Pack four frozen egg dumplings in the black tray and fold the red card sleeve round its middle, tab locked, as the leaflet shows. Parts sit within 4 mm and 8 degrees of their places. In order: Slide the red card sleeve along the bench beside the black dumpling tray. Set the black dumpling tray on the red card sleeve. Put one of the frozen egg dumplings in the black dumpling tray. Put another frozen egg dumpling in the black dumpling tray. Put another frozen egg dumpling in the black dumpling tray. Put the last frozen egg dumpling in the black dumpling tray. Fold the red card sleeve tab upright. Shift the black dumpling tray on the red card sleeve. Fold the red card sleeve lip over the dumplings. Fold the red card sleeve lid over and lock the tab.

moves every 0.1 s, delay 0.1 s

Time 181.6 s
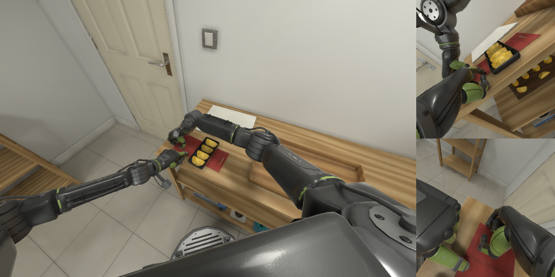C550 R461648358499598479413510548011t517529606i517568609m506543574r490540566l479539560e546589317 L466650335517595526450531419000t532422594i529390621m505460564r490462559l478462554e388585260 E486550

R503500499i501494498
R503499499
R503496499i501493498 Li498514504
R503492499 L500508497
R504488498i501492497
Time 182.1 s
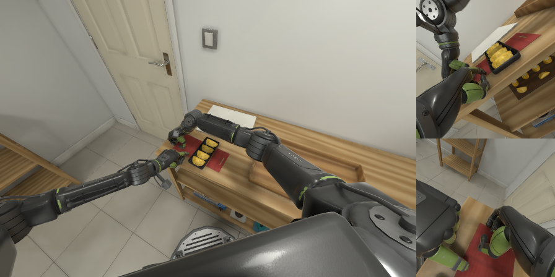C550 R461646358499598479413510548011t517529606i517567609m506543574r490540566l479539560e546588317 L466650335517595526450531419000t532422594i529390621m505460564r490462559l478462554e388585260 E486550

R505486497 Li498514504
R507484496i501492497
R509483495i501492497 Li498514504
R511483494i501492497 L499508497
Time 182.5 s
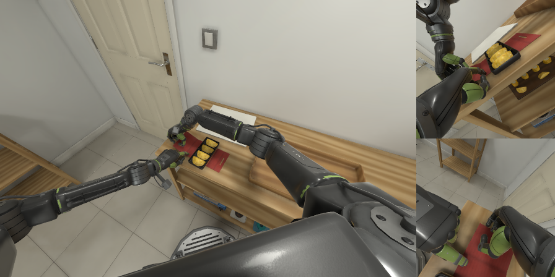C550 R463639357499598479413509548010t517529606i517566608m506543574r490540566l479539560e550586318 L466650335517595526449531420000t532422594i529390621m505460564r490462559l478462554e388585260 E486550

R513485493
R514488492
R513491493
R510494494i500497500
